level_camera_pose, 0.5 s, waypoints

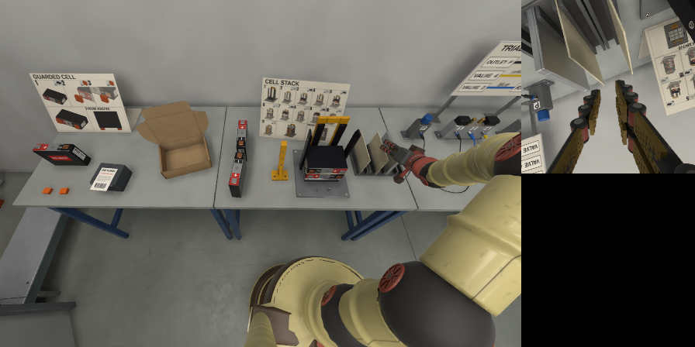R 540 696 536, 4 57 82, -93 -27 24, 22. Base. Camera 900, 0 86 50, 100 0 0
R635674384504557582407473524022 B500500500

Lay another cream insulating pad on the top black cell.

R642678391499572569400494505022
